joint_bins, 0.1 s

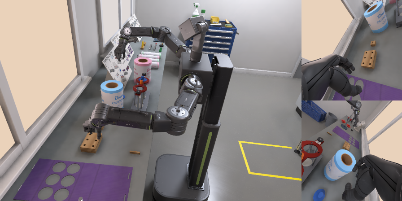R joints 117 53 -109 86 132 -68 -48, 537 -215 1117, 0 0 -100, 26 97 0, 20, tips 14 16 91, 14 61 91, 5 36 62, -9 33 56, -18 33 50. L joints 108 81 -104 79 118 -67 -47, 504 476 1041, 0 0 -100, -77 64 0, 39, tips 12 -13 105, 20 -65 105, 6 -65 105, -9 -34 55, -18 -33 49. Torso joints 720. Base. Camera 202 1206 1735, 6 -84 -55, -99 -11 5

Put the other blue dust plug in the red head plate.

128 128 128 128 128 128 128 65 128 128 128 128 128 128 128 128 128 128 128 128 128 128 128 128 128 128 128 128 128 128 124 128 128 128 128 128 128 128 128 128 128 128 128 128 128 128 128 128 128 128
